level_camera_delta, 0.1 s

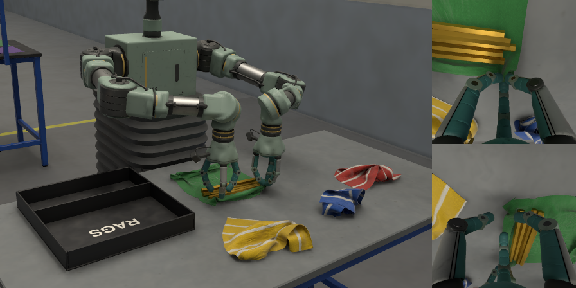R 37 607 1302, 0 100 0, -9 0 100, 40, tips 0 -28 146, 24 14 146, -24 14 147. L 176 616 1394, 0 100 0, 40 0 92, 1, tips 0 9 146, 9 -5 147, -6 -3 148. Base. Camera 655, 1 34 94, 100 -4 0

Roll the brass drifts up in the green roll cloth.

R500503501500478500501t500499500i500500500m500500500 L500500500500500500532t500475484i469517473m532519470 B500500500
